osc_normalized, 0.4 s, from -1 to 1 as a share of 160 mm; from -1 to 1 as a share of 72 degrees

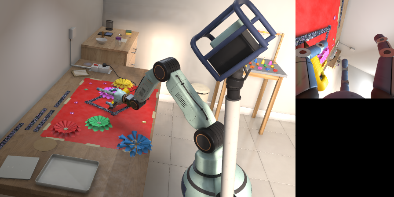R 548 -464 893, 82 -53 -20, 11 -21 97, 97, tips 0 -56 147, 74 43 145, -25 15 147. Base. Camera 218 1137 1722, 4 -89 -45, -99 -11 13

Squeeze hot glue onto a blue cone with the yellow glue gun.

[-0.633, -0.444, -0.248, 0.065, -0.055, -0.133, -0.41, 0.000, 0.000, 0.000, 0.016, 0.013, -0.013, 0.000, 0.000, 0.000, 0.000, 0.000, 0.000]
